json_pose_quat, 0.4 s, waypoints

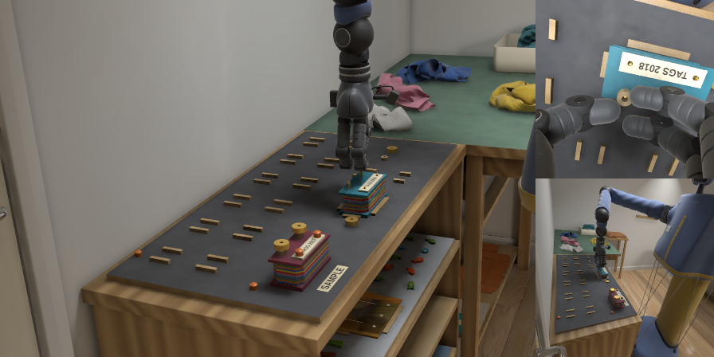R 599 -123 83, -1 0 -100, -35 94 0, 5, tips 0 -16 159, 15 14 161, -15 9 159. Base. Camera -189 1099 617, 60 -72 -36, -78 -62 -6
{"arm": {"position": [0.599, -0.123, 0.083], "rotation": [0.004, 0.180, -0.984, 0.000], "gripper": 0.005, "thumb": [0.000, -0.016, 0.159], "index": [0.015, 0.014, 0.161], "middle": [-0.015, 0.009, 0.159]}, "base": [0.000, 0.000, 0.000]}

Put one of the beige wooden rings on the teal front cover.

{"arm": {"position": [0.599, -0.122, 0.074], "gripper": 0.000, "thumb": [0.000, -0.012, 0.157], "index": [0.015, 0.009, 0.158]}}
